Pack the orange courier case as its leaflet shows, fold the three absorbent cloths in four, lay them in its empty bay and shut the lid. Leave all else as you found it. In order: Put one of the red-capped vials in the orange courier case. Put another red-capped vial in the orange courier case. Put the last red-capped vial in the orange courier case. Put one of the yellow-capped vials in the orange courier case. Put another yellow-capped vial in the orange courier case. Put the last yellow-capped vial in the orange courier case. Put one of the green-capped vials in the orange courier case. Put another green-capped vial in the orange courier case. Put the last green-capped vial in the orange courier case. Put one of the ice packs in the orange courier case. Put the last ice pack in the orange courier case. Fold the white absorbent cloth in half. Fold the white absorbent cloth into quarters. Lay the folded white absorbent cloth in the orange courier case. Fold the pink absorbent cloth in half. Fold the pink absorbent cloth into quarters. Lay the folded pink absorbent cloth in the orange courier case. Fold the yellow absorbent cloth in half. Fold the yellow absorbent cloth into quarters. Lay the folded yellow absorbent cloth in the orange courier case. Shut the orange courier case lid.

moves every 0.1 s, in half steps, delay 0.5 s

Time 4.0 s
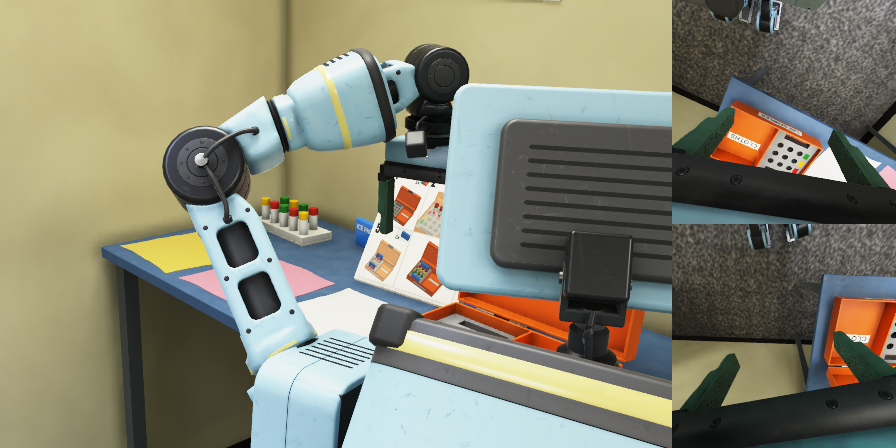C516 R607576476500600500416500554110e645557420 L530577500501600500416500554110e460551482

hold
R500496500 L500496500
R500488498e498488498 L500488498e498484492
R498478498e496474494 L498478498e499470486
R498468498e494466494 L498468498e499460484
R498458498e492460496 L500458498e501456484
R500450500e488456495 L500450500e503452484
R500448500e486456495 L500450500e503454486
R500454500502500498500e490458495 L500456500502500500500e503458490
R500460500e492460494 L500460500e500460492
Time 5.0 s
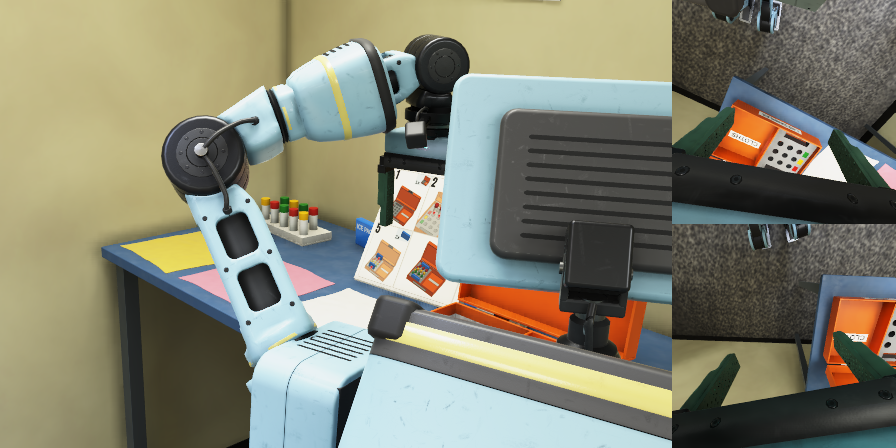C516 R606571476500600500416500554110e644552419 L529572499501600500416501554110e460546480

R500460500e492460496 L500460500e500460492
R500462500e494460496 L500460500e500458492
R500460500e494460496 L500460500e500458492
R500458500e492458496 L500458498e500458492
R500460500e494458496 L500460498e498458492
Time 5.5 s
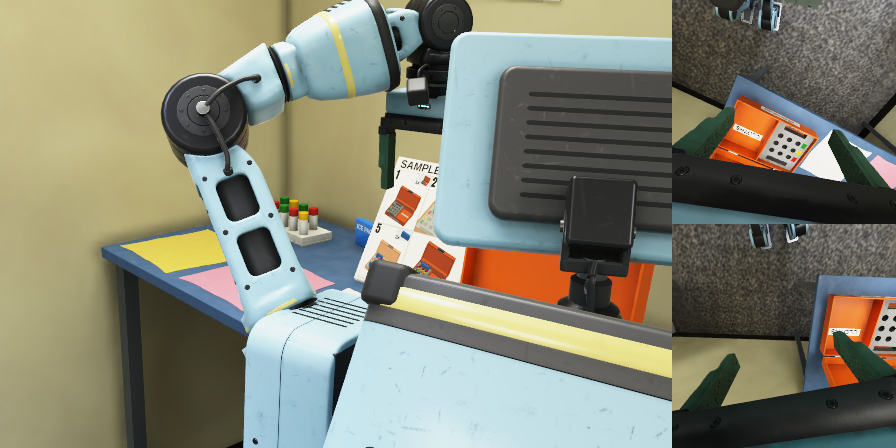C516 R606557476501600500416501554110e641540418 L529559499501600501416500554110e461533476

R498456500e492458496 L500456500e501454490
R500456500e492458496 L500456500500500498500e501454490
R500458498e494458494 L500458500e498456492
R500458498e494458494 L498458500e500454492
R500458500e492458496 L500458500e501452490
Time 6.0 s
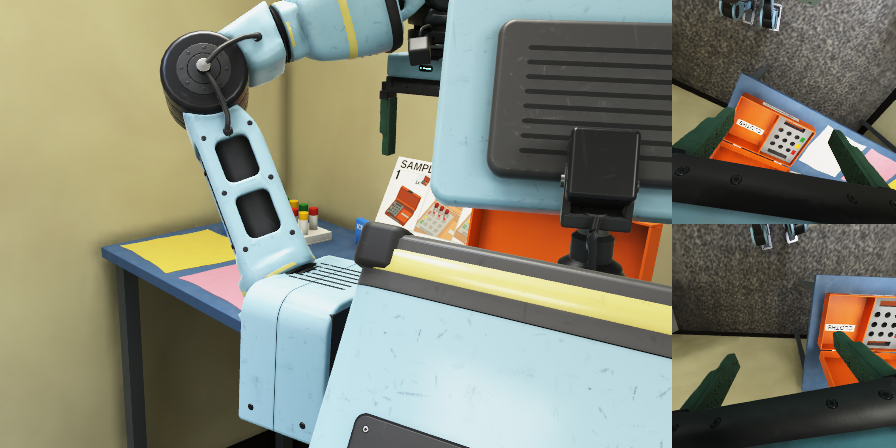C516 R606546475501600500416501554110e639529417 L529547499501600501416500554110e461521474

R500460500e494460496 L500462500e501452490
R500462500e494460496 L500462500e500452492
R500464502e494460496 L500464500e500452492
R502472504e496462494 L502470502e500452494
R502484504e498472496 L504482504498500502500e502462496
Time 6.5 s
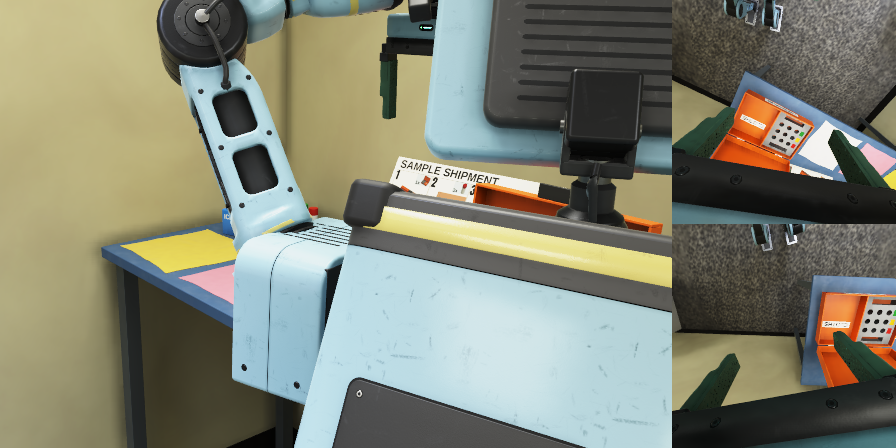C516 R606533475501600500416501554110e636517415 L529535499502600501416501554110e461508471

R504496504498500502500e500488500 L504496506e504482502
R504504504
hold
hold
hold
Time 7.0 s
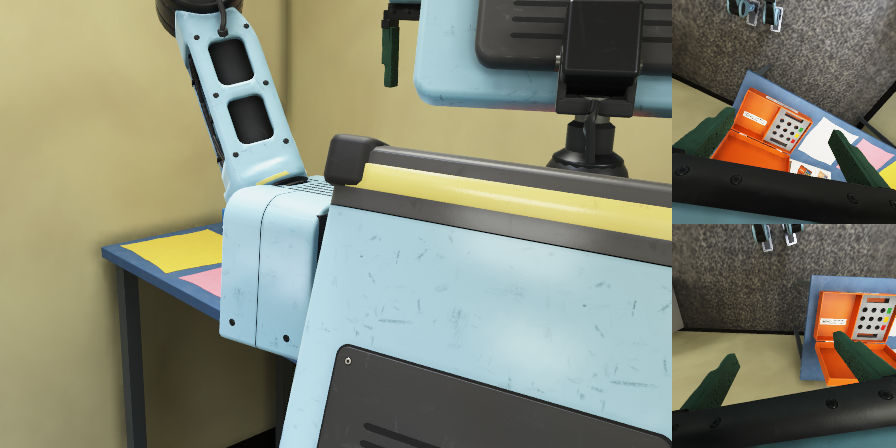C516 R606525476501600500416501554110e635507414 L529527499501600500416501554110e461495469

R500498498
hold
B500502499
B500504498
B500505497
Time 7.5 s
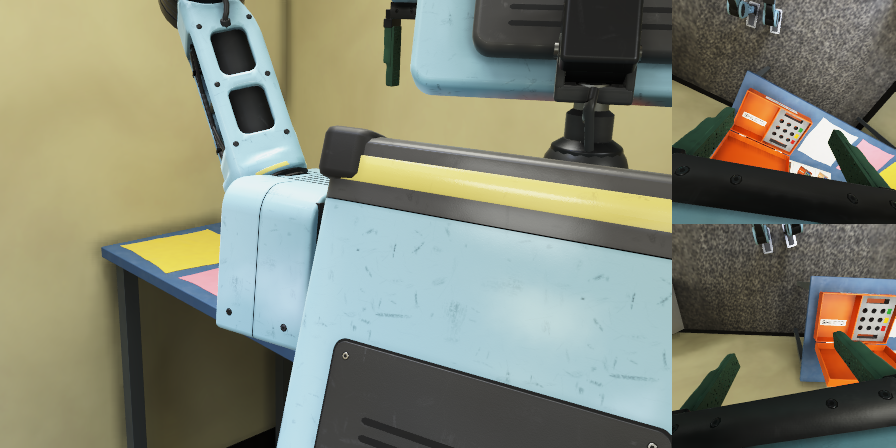C516 R606526476500600499416501554110e635507414 L530527500501600500416501554110e462495470

B500507496
L500500500 B500509494
B500511493
B500512493
B499514492
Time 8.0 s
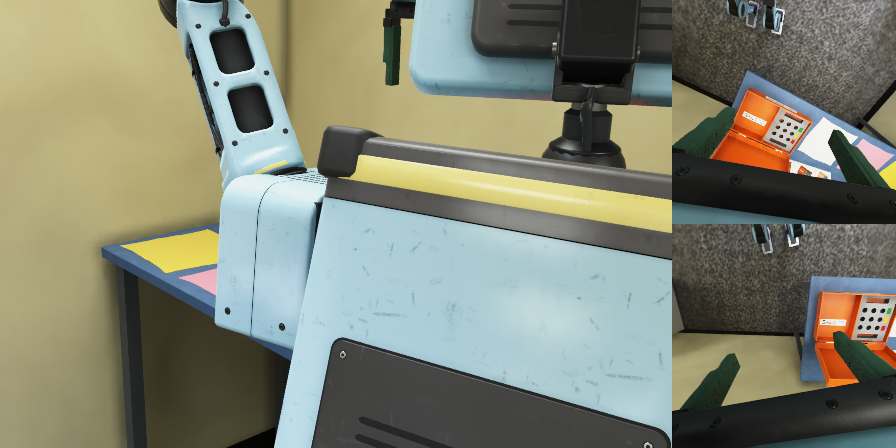C516 R606526477500600499416500555110e634507415 L529527501501600500416501555110e461495471

B499516491
B500517490
B500518489
B500520487
B500522486
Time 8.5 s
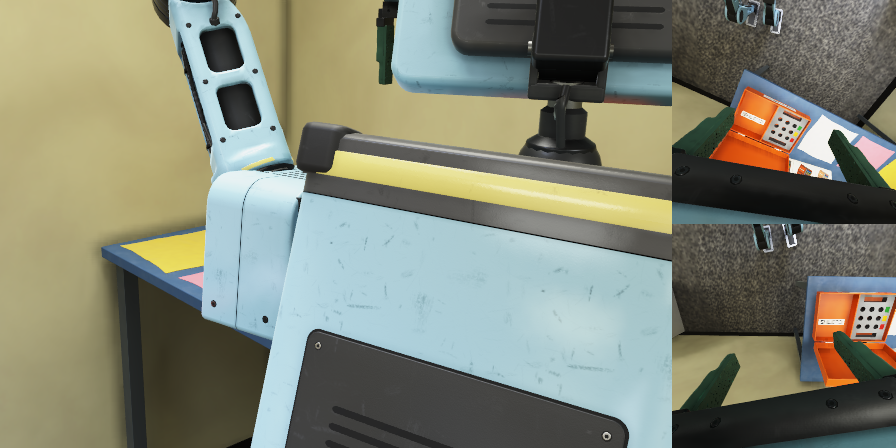C516 R603526478500600499418500557110e629507415 L527527504501600500418500557110e458495476

B500524486
B500525486
B500526485
B499527483
B499528482
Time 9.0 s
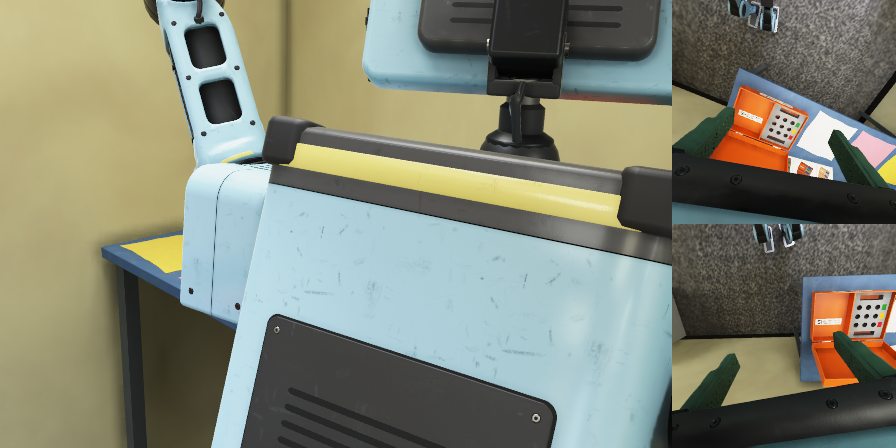C516 R598526481500600499420500560110e621507417 L523527510501600500420500560110e453495486

B500530482
B500531482
B500532481
B500533480
B500534480
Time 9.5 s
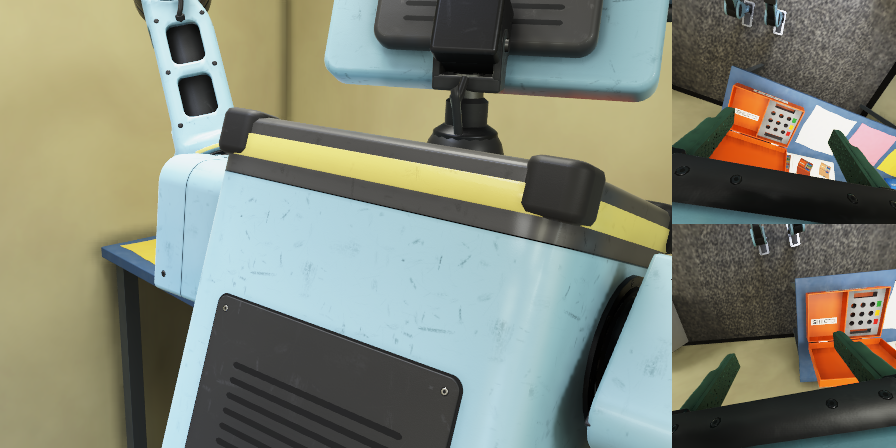C516 R591526485500600499424500565110e610507420 L518527519501600500424500565110e446495499

B500535479
B500536478
B500537478
B500537478
B500538477
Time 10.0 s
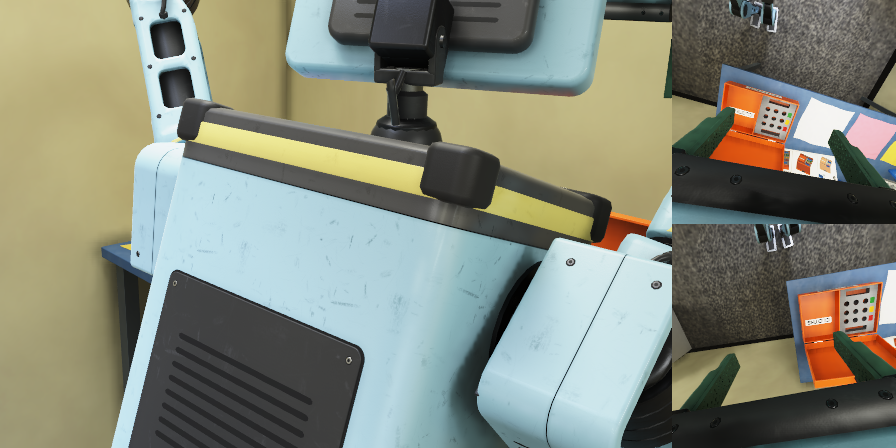C516 R582526491500600499429500571110e597507425 L512527531501600500429500571110e440495516

B500538477
B500539477
B500539477
B500539476
B500540476
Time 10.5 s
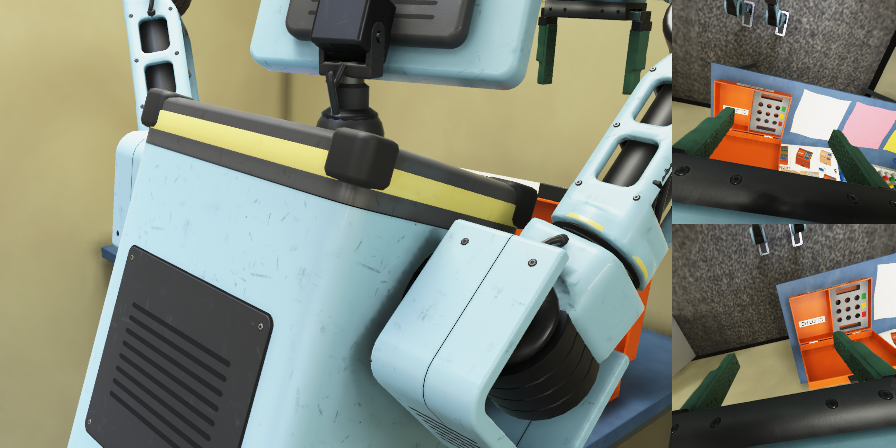C516 R574526498500600499436500577110e583507431 L507527544501600500436500577110e434495536

B499540476
B499540476
B500540476
B500540476
B500540476
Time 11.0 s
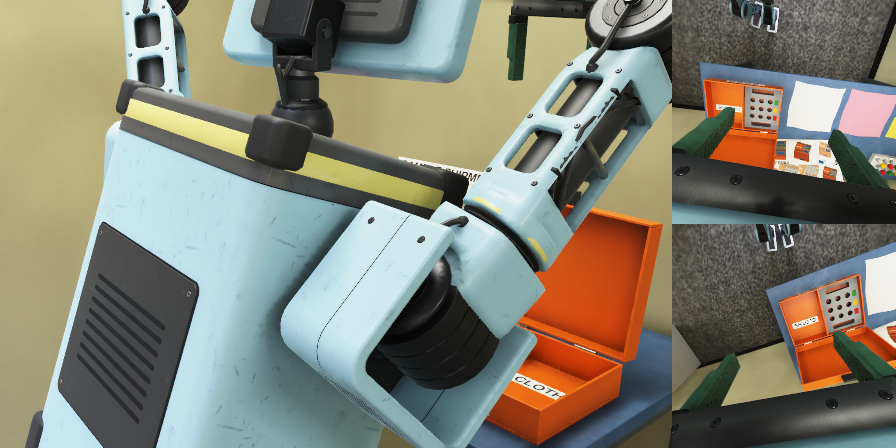C516 R565526507500600499443500582110e568507439 L503527558501600500443500582110e429495557

B500540476
B500540476
B500539477
B500538477
B500538477
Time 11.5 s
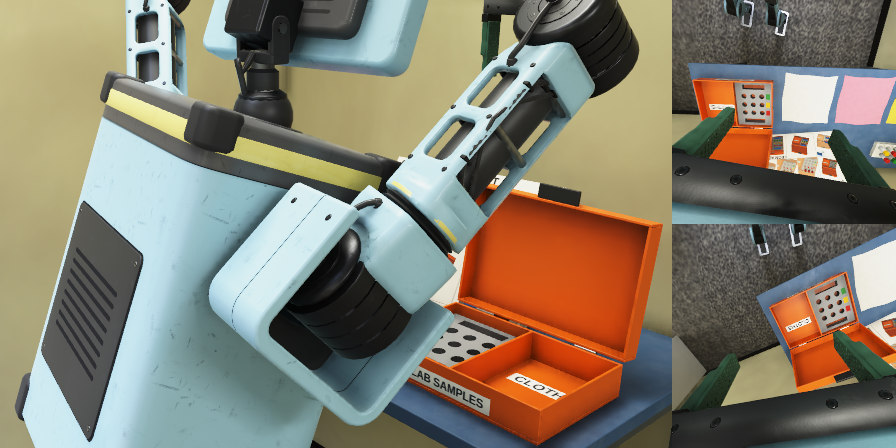C516 R557526517500600499451500587110e554507449 L500527574501600500451500587110e426495579

B500538477
B500537478
B500536479
B500535479
B500534479
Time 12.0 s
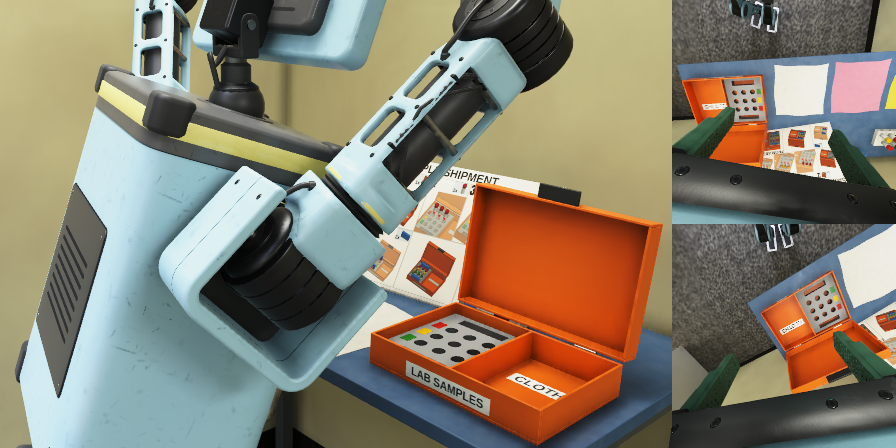C516 R551526527500600499459500591110e541507459 L499527588500600500459500591110e426495601

B500533480
B500532481
B500531481
B500530482
B499529483
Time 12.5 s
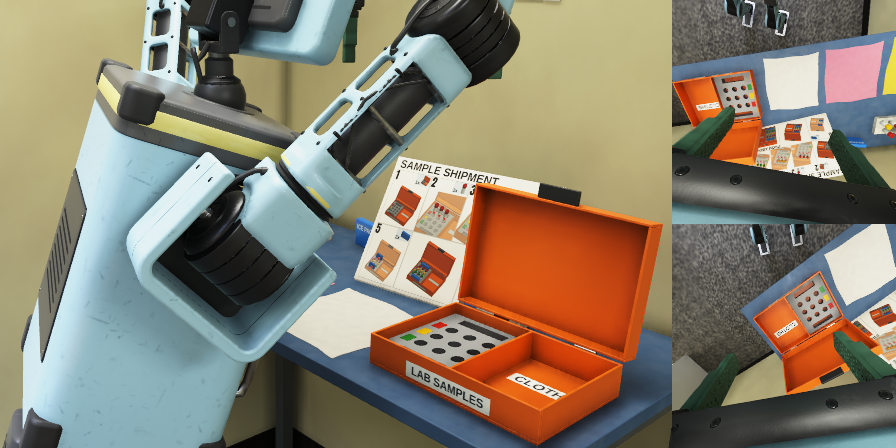C516 R545526537500600499468500595110e530507470 L499527604500600500468500595110e427495620

B499528483
B500526484
B500525485
B500524486
B500522487
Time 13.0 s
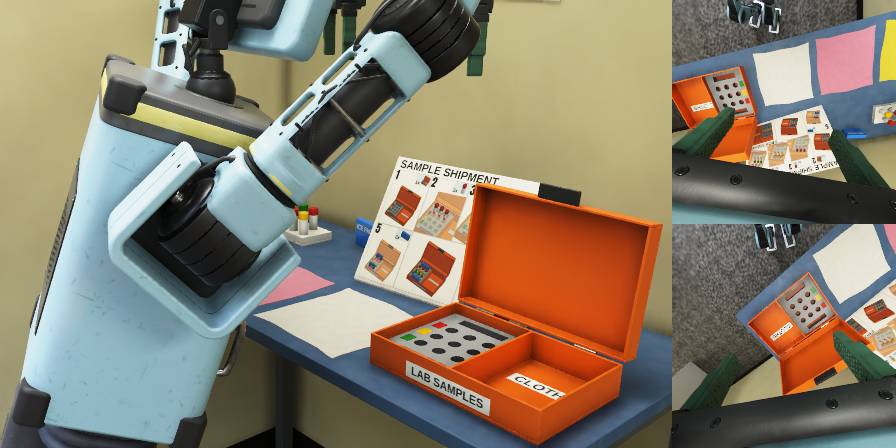C516 R541526545500600499474500596110e521507480 L500527614500600500474501596110e429495637

B500520488
B500519488
B499518489
B499516491
B500514492
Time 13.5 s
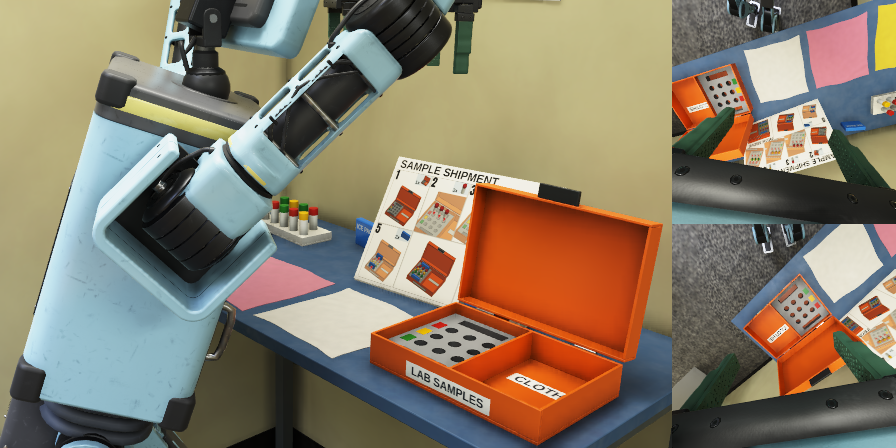C516 R539526552500600499479501598110e515507488 L501527624500600500479501598110e432495651

B500513492
B500511493
B500509494
B500507496
B500506497
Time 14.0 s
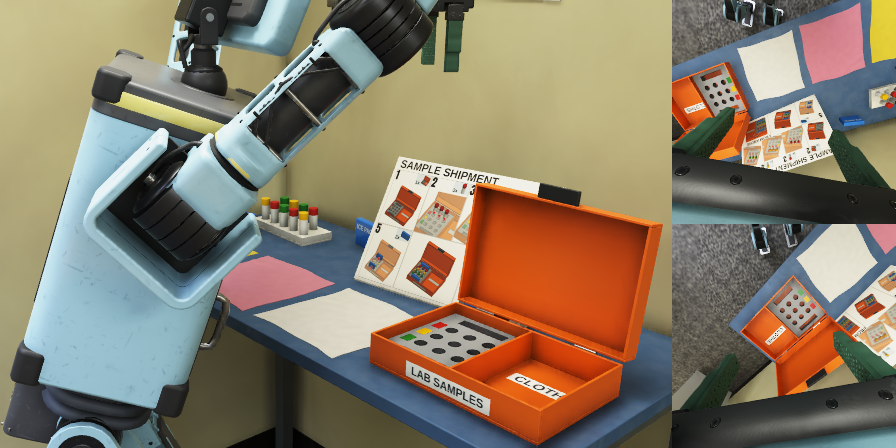C516 R537526557500600499483501599110e511507494 L502527630500600499483501599110e434495660

B500504498
B500502498
hold
hold
hold
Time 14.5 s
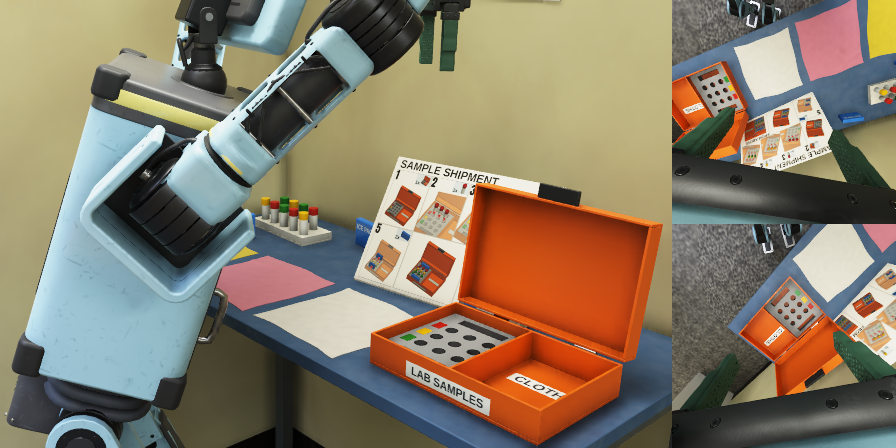C516 R536526560500600499485501599110e509507497 L503527633500600500485501599110e436495664

hold
hold
L500500502
L502500508500496498500
L503500518500492496500
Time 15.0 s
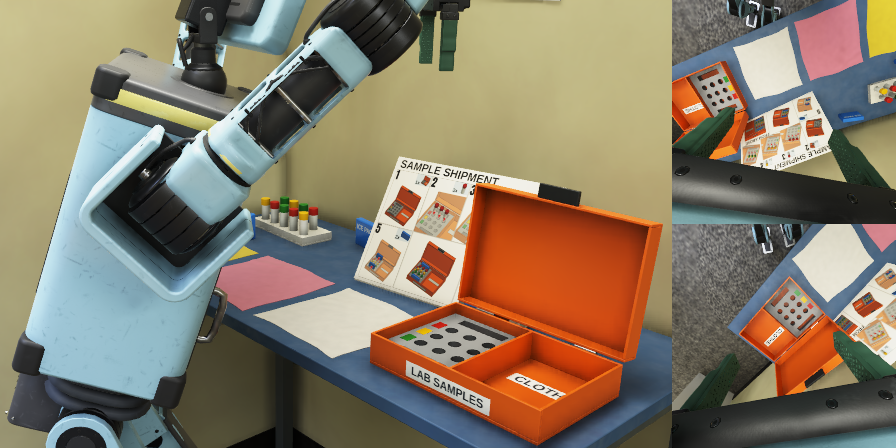C516 R536526560500600499485501599110e508507498 L503527633500600500485501599110e436495665

L504500530500488496500
L506500542500484494500e484504507
L507502552500480492500e475506509
L506504562503476490500e473510514
L504504576503472488500e471512518
L501506586501468488500e467516520
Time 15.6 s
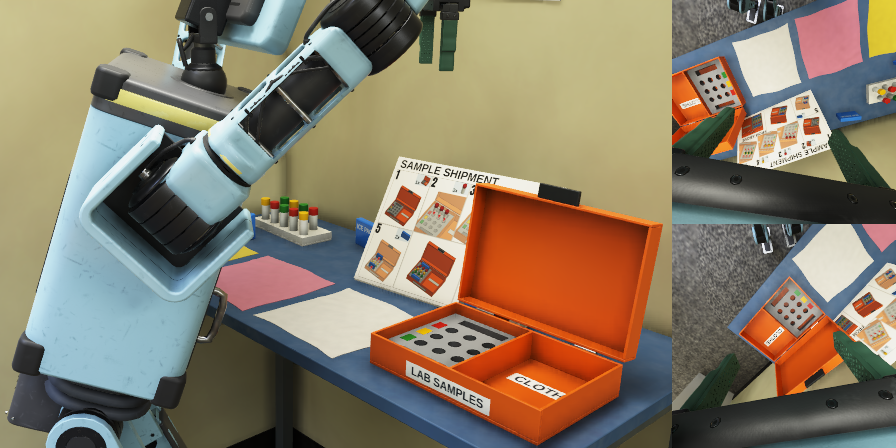C516 R536526560500600499485500599110e508507498 L504527637503600500480501598110e435496666

L496512594501466488500e467520522
L492518604501464488500e465522524
L487522611501462488500e463524524
L481528615503460490500e462528526
L475536619503460490500e464532526
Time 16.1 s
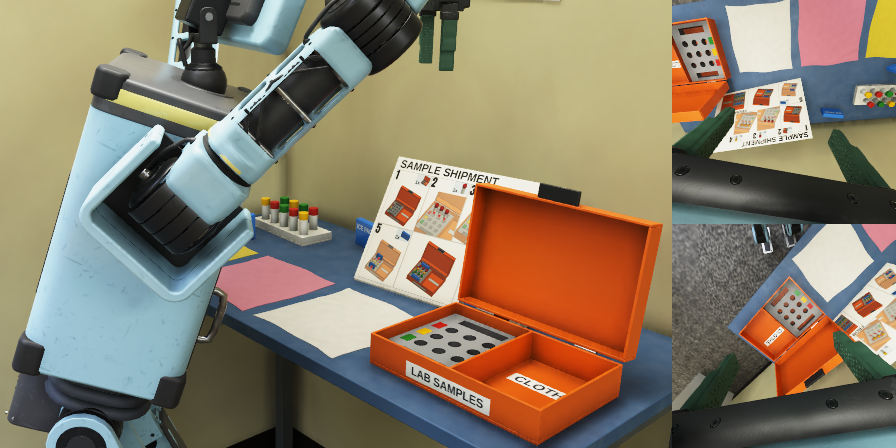C516 R536526560500600500485500599110e508507498 L505528656512599502457503590110e427499671

L471544620501460490500e462536526
L465554620500460492500e464540528
L461562616500460494500e466542528
L459572610500462496500e470544526
L458580604500464498500e474548527
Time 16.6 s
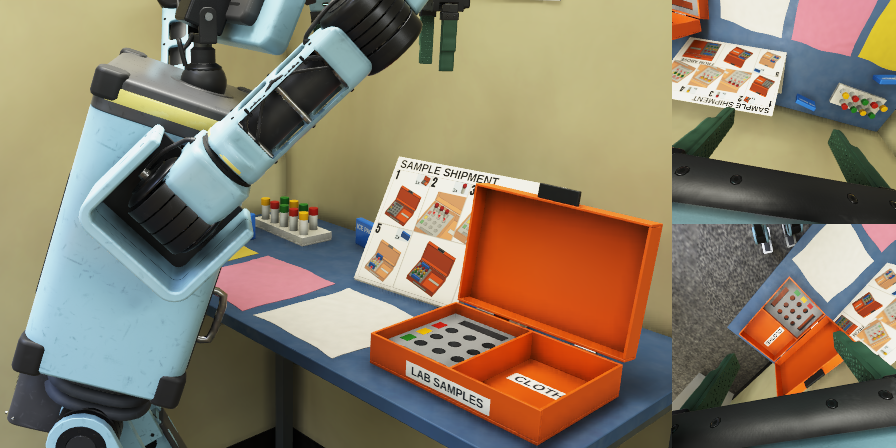C516 R536526560500600500485500599110e508507498 L501535687520597509428509569110e417507678

L456586598500466500500e477550525
L457592588502470502500e481548523
L457596578502472504500e485548523
L460598568502474504500e487550521
L465598556502478504500e491548519
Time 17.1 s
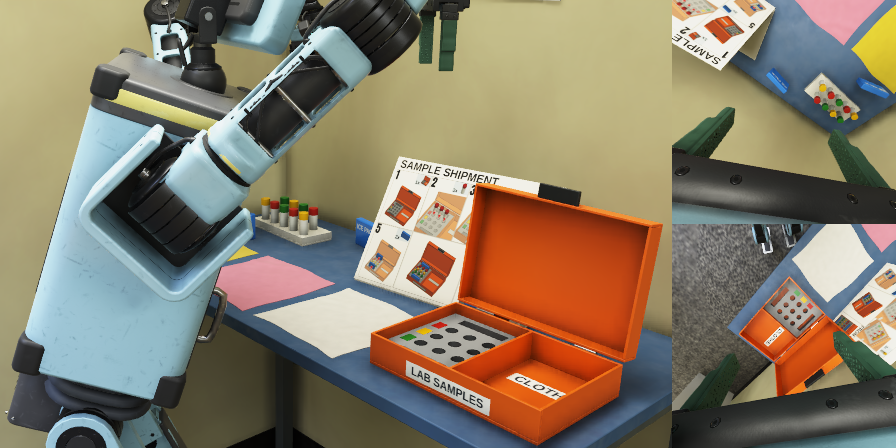C516 R536526560500600499485500599110e509507498 L490556721521596516407514535110e408519686

L471598546502480506500e497546518
L476592541502484506500e499544516
L478590533502488508500e503544516
L481582525504490506500e503538514
L485574519504490506500e503532510
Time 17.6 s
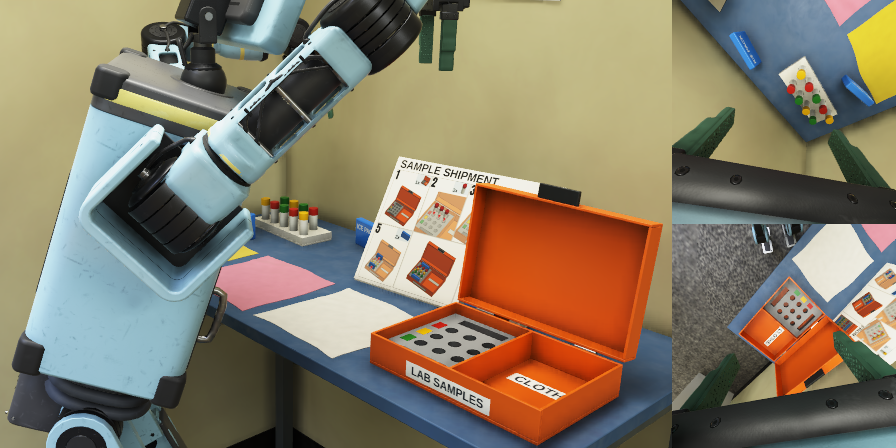C516 R536526560500600499485500599110e509507498 L480580739514597520402511514110e404533692

L489568513502492506500e507530510
L491560510502496506500e506528508
L496550508504498504500e504524506
L496544506504498504500e508520506
L498534504502498504500e506514504
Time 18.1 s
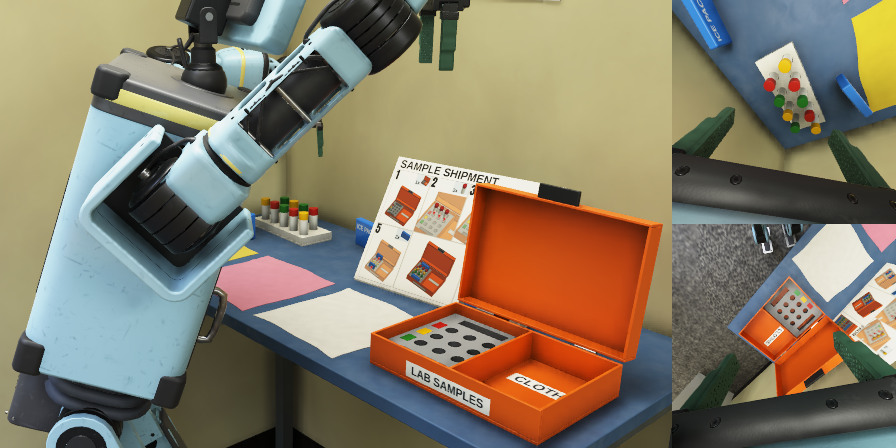C516 R536526560500600499485500599110e508507498 L474604748506597523400505502110e405544696

L498526502e506512504
L498518502
L500510500
L500502500502500502500
hold
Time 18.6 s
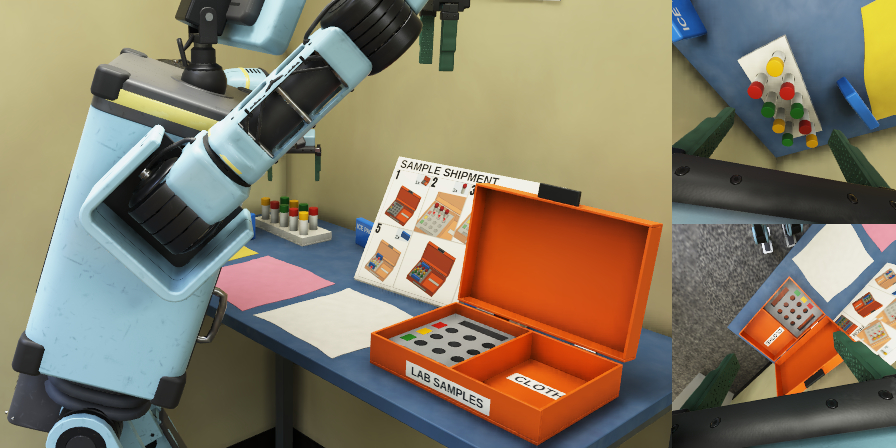C516 R536526560500600499485500599110e508507498 L473618750500597525400501499110e407551698

L500500500500500500500
hold
L500502500500500500460
L500508500500500500460
L500516500500500500460
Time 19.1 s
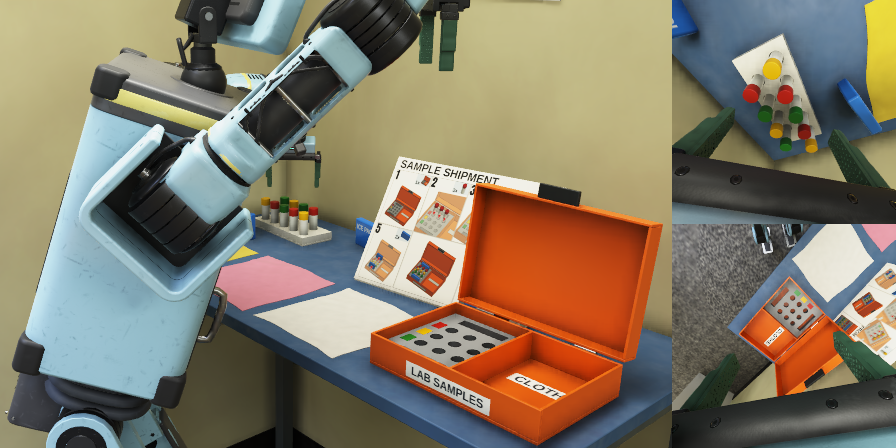C516 R536526560500600499485501599110e508507498 L473620750499597526400500498110e407552698

L500520502500500500460
L500520502500500500460
L502520502500500500467
L502520502
L500518502
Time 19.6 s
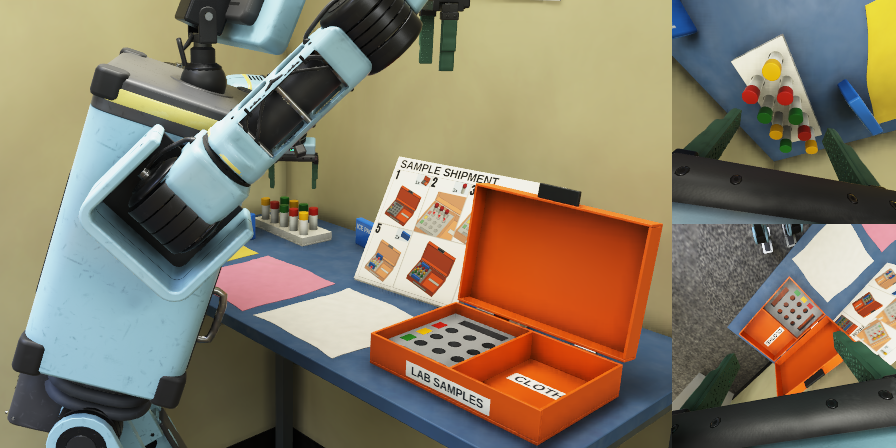C516 R536526560500600499485501599110e508507498 L473623750500597526400500498074e407552698

L500518502
L500520500
L500522500
L502526502
L502530502
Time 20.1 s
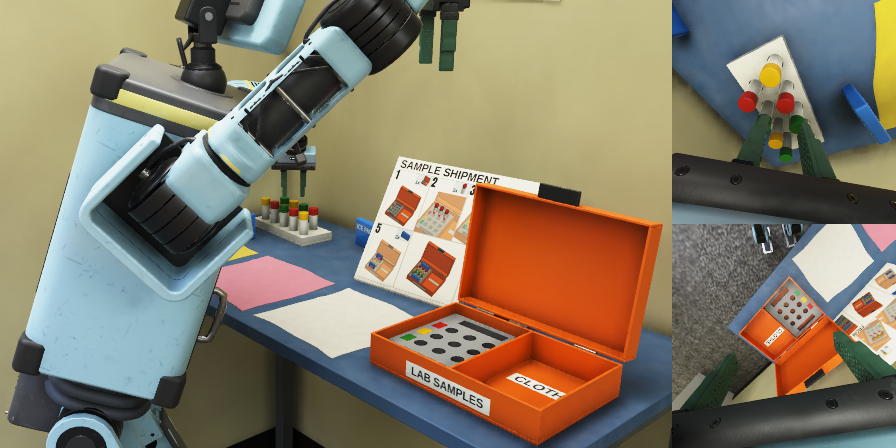C516 R536526560500600499485501599110e508507498 L473628751499597526400500498034e409553699

L500532500
L500534500
L500530500
L500524500
L500514500
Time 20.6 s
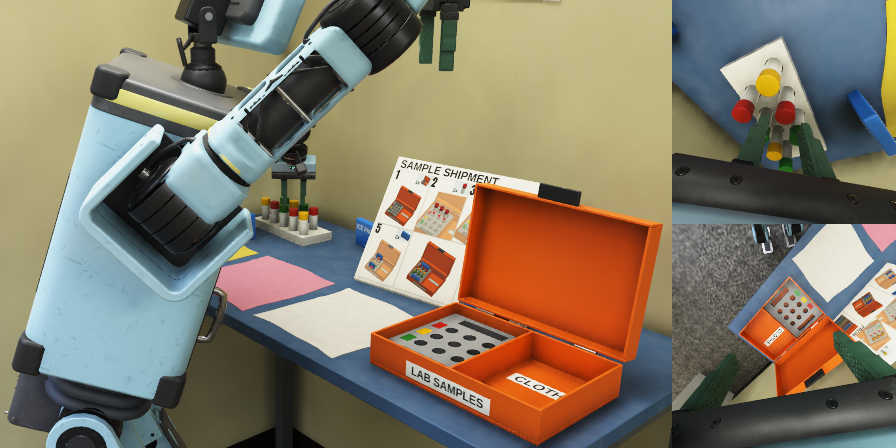C516 R536526560500600499485501599110e508507498 L473635751499597526400500498034e411555700

hold
hold
L500498500500500500480
hold
L500500500
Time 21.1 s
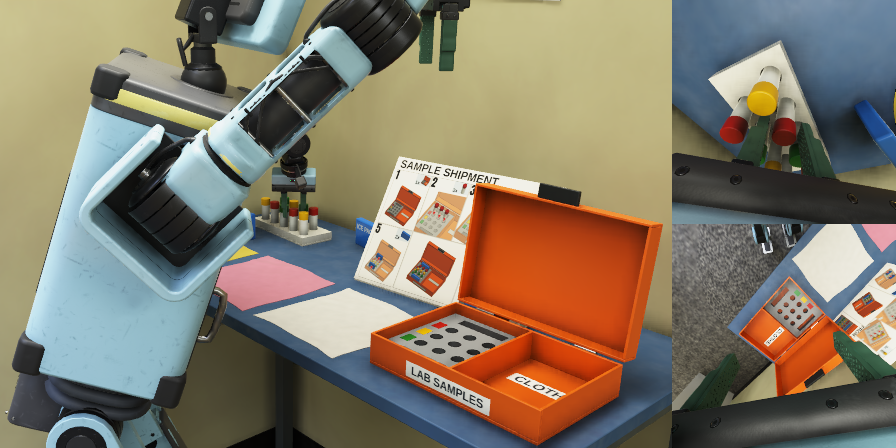C516 R536526560500600499485501599110e508507498 L473642751499597526400500498034e413557700

hold
hold
L500490500
L500476500
L500462500
L500454500
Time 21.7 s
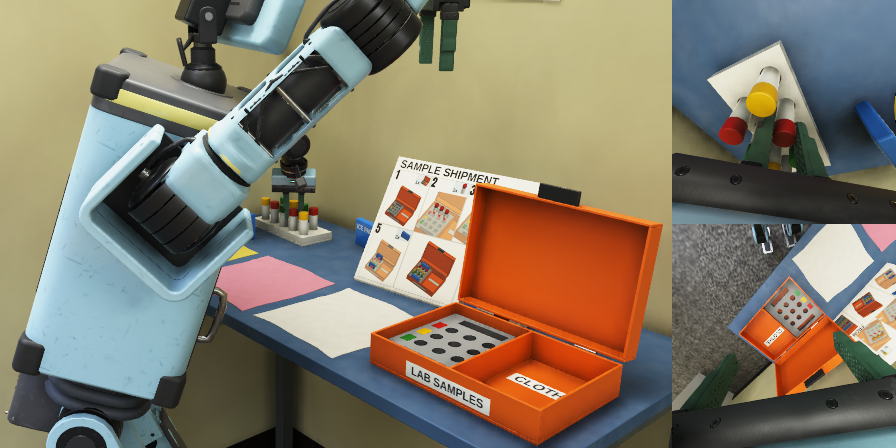C516 R536526560500600499485501599110e508507498 L473642751499597526400500498023e413557700

L500448500
L500444500
L500432492e480490493
L503420478500502500500
L507432452500510500500
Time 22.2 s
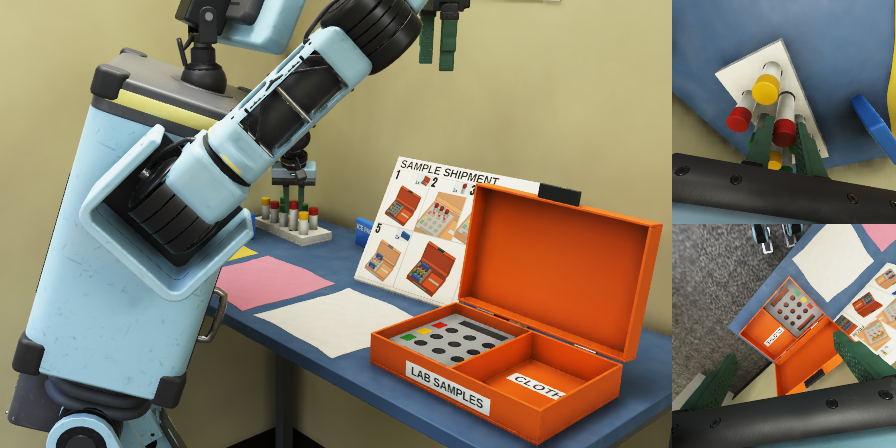C516 R536526560500600499485501599110e508507498 L473634751500597526400500498023e411554700

L511460422498518500500
L516484405498524500500
L516494399500526500500
L516496399500524500500
L518496397498522500500e488498495
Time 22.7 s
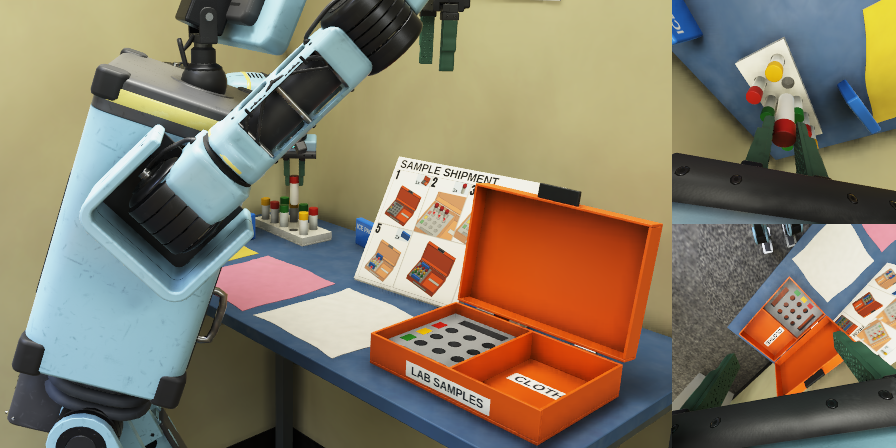C516 R536526560500600499485501599110e508507498 L474616745501596526400500502023e405550697

L518498397498524500500e496502498
L520500397500524500500e504504502
L524500399500524502500e514510509
L528496399498524500500e523518513
L530500400498524500500
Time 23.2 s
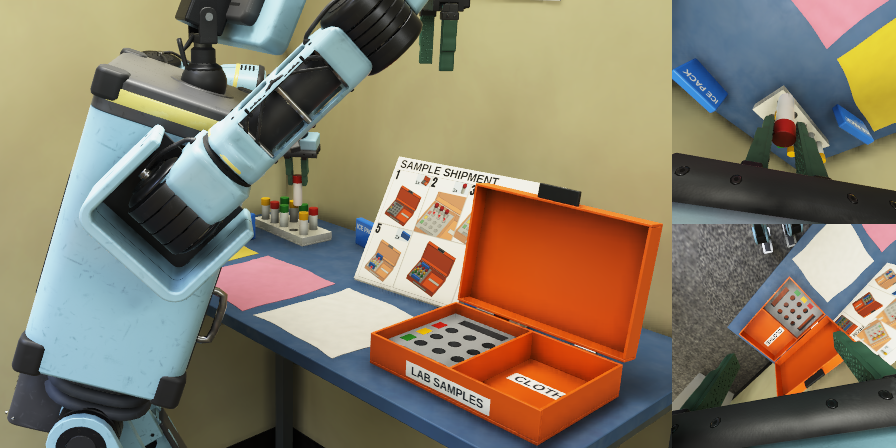C516 R536526560500600499485501599110e508507498 L478612718507596525403500524023e399546694

L534498402500526500500
L538500404500530500500
L544500404498530500500
L546502405498530502500
L548502407500532500500
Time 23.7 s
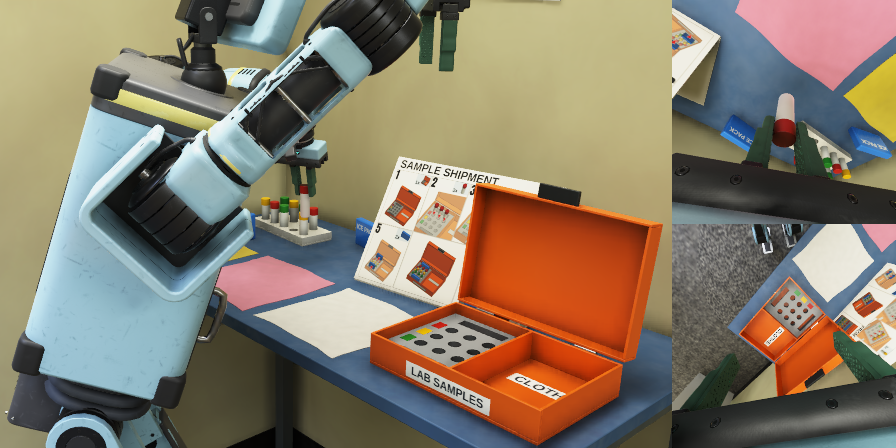C516 R536526560500600499485501599110e508507498 L484612689512596523411500546023e404549697

L549502409500532500500
L551502409500530500500
L553502409500530500500e626564475
L553502409500530500500e620538467
L553500409500530500500e612512463
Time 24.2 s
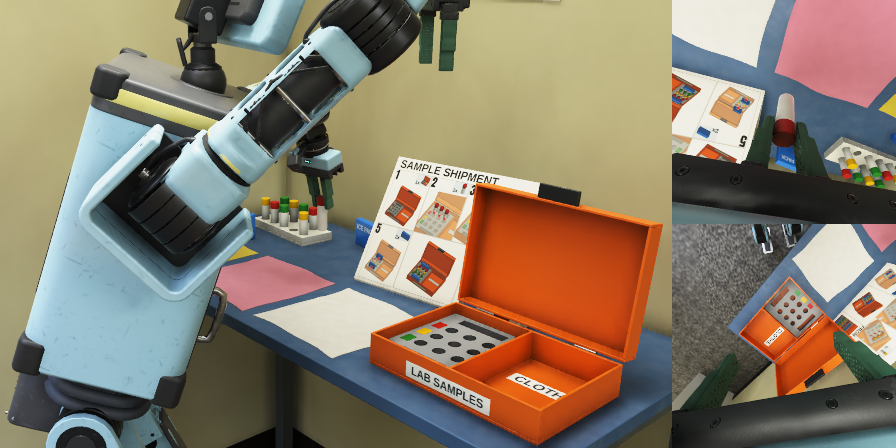C516 R536526560500600499485501599110e508507498 L496612663518597518428500570023e427565702

L551500409500532500500e603490460
L553502409500532500500e595474457
L555502411498530500500e587478451
L559502413498530498500e581494445
L561504415498528498500e576506438
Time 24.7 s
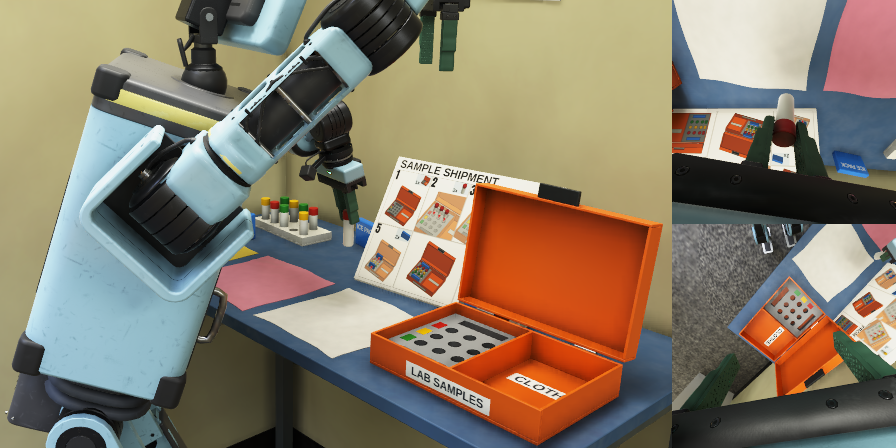C516 R536526560500600499485501599110e508507498 L510612637522597513451500587023e461579695

L563506418500524500500e572508434
L565506420500518500500e566504430
L569508422498514500500e558504429
L570508426498512498500e552502429
L572508428500512498500e546500429
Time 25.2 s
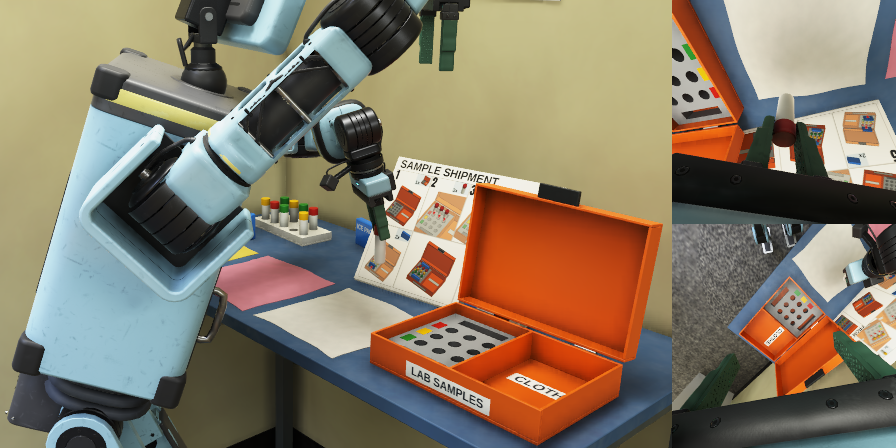C516 R536526560500600499485501599110e509507498 L525613612525597506478500598023e485576680

L574510428500512500500e542498426
L574508428498512500500
L574510430498514498500
L570514434498514498500
L562522442500512500500
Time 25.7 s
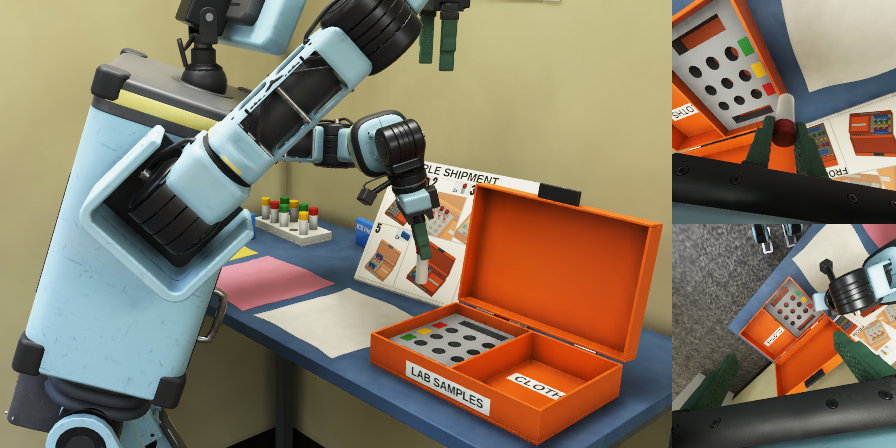C516 R536526560500600499485501599110e508507498 L544615591525597502493500600023e502577660

L547534459500508498500
L529544476
L515546489
L506538496498500500500
L502526500
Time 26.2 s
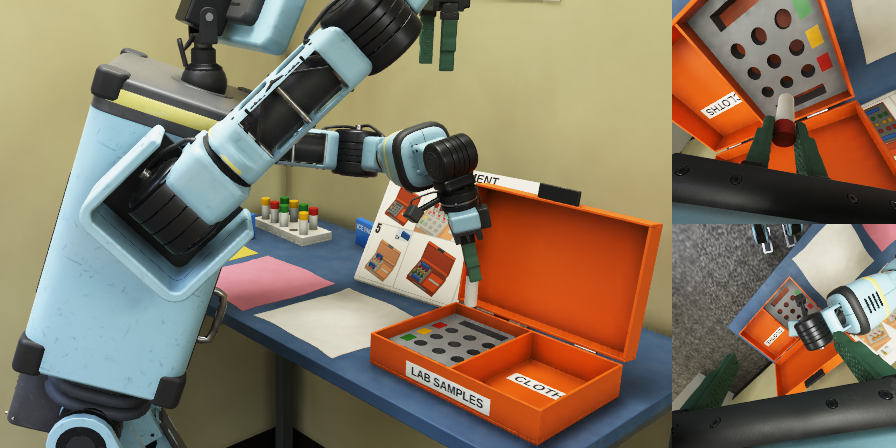C516 R536526560500600499485501599110e508507498 L564619572525597499505500600023e510576638

hold
hold
L500500500
L500508498
L500514496502500502500
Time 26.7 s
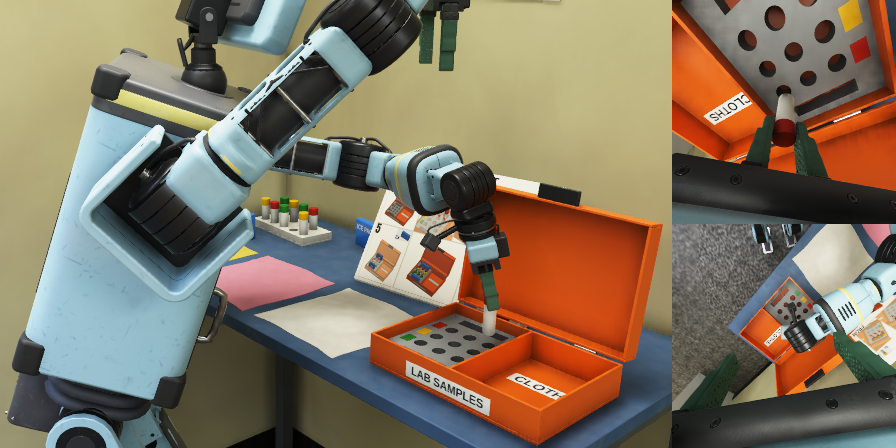C516 R536526560500600499485501599110e508507498 L568629568526597498507500600023e510581633

L502516496
L502514496
hold
hold
hold
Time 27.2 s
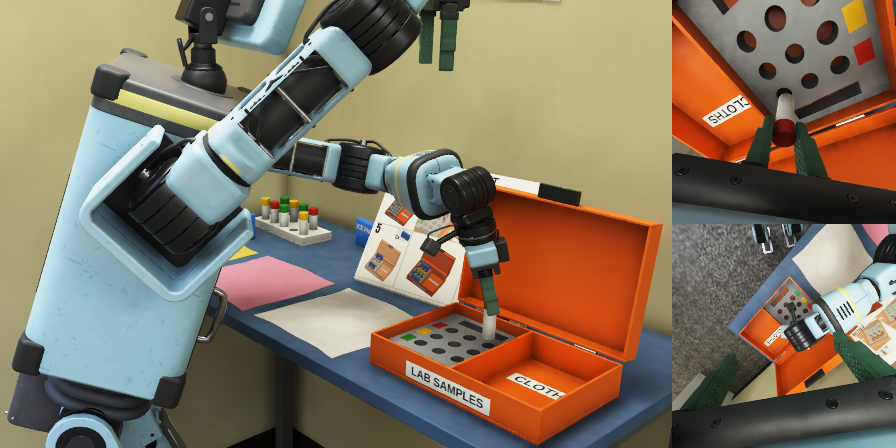C516 R536526560500600499485501599110e508507498 L568631568526597498507500600023e510582632

L500500498
L500502496
L500504498
L500504500
L500506500
L500506500
